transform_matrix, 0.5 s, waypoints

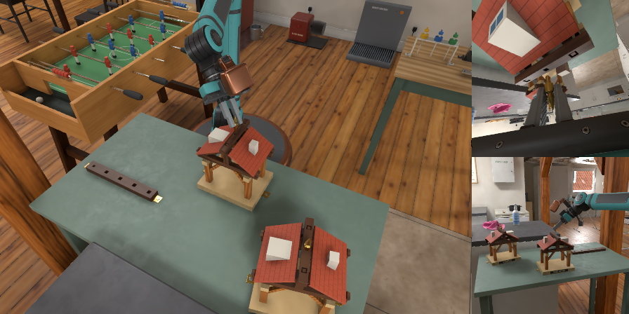R 401 403 259, 15 70 -70, -98 21 0, 13. Camera 880 903 825, -49 -50 -71, -72 70 0
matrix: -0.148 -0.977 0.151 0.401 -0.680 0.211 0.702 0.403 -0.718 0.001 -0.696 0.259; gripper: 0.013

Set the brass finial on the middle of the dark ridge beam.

matrix: -0.139 -0.977 0.159 0.401 -0.672 0.211 0.710 0.404 -0.728 -0.007 -0.686 0.237; gripper: 0.000
